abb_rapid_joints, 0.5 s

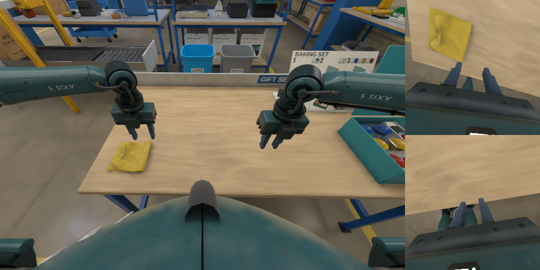R joints 98 54 -103 119 -89 82 -117, 397 -209 176, 1 1 -100, 2 -100 -1, 29. L joints 97 46 -104 106 -88 81 -116, 446 200 163, 0 3 -100, 7 -100 -3, 49. Torso joints 425. Base. Head 0 49. Camera 107 0 550, 66 0 -75, 0 -100 0
T_ROB_R: MoveAbsJ [98.4,54.0,-103.1,118.6,-89.0,81.6,-117.2], vmax, fine, tool0;
T_ROB_R: g_MoveTo 29.1;
T_ROB_L: MoveAbsJ [97.0,45.8,-104.3,105.9,-88.4,81.4,-116.4], vmax, fine, tool0;
T_ROB_L: g_MoveTo 48.8;
Set_torso [425.0];
Set_base [0.0,0.0,0.0];
Set_head [0.0,48.8];

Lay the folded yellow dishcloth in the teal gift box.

T_ROB_R: MoveAbsJ [98.4,54.1,-103.1,118.6,-89.0,81.5,-117.3], vmax, fine, tool0;
T_ROB_L: MoveAbsJ [97.0,45.7,-104.3,105.9,-88.4,81.4,-116.3], vmax, fine, tool0;
Set_base [-2.2,40.8,0.1];
Set_head [0.2,48.8];
